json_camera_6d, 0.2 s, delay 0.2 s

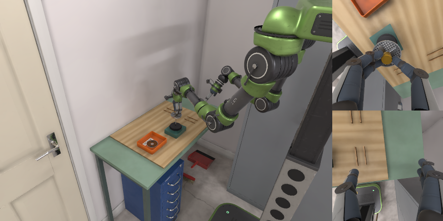R 309 -88 1596, -27 58 76, 62 -50 60, 126, tips 0 -75 145, 12 74 147, -12 74 146. L 66 5 1430, -2 84 54, -28 -52 81, 18, tips 0 18 146, 12 -18 147, -12 -17 147. Base. Camera 1795, 2 -85 -53
{"right": {"position": [0.309, -0.088, 1.596], "rotation": [-0.732, -0.641, 0.230, 0.624, -0.497, 0.603], "gripper": 0.126, "thumb": [0.000, -0.075, 0.145], "index": [0.012, 0.074, 0.147], "middle": [-0.012, 0.074, 0.146]}, "left": {"position": [0.066, 0.005, 1.430], "rotation": [-0.960, 0.133, -0.245, -0.278, -0.520, 0.808], "gripper": 0.018, "thumb": [0.000, 0.018, 0.146], "index": [0.012, -0.018, 0.147], "middle": [-0.012, -0.017, 0.147]}, "base": [0.000, 0.000, 0.000]}

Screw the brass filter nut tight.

{"right": {"position": [0.309, -0.088, 1.596], "rotation": [-0.733, -0.641, 0.229, 0.624, -0.498, 0.603], "gripper": 0.126, "thumb": [0.000, -0.075, 0.146], "index": [0.012, 0.074, 0.146], "middle": [-0.012, 0.074, 0.146]}, "left": {"position": [0.068, 0.006, 1.430], "rotation": [-0.971, -0.142, 0.195, 0.240, -0.510, 0.826], "gripper": 0.001, "thumb": [0.000, 0.005, 0.140], "index": [0.012, -0.008, 0.143], "middle": [-0.012, -0.007, 0.143]}, "base": [0.000, 0.000, 0.000]}
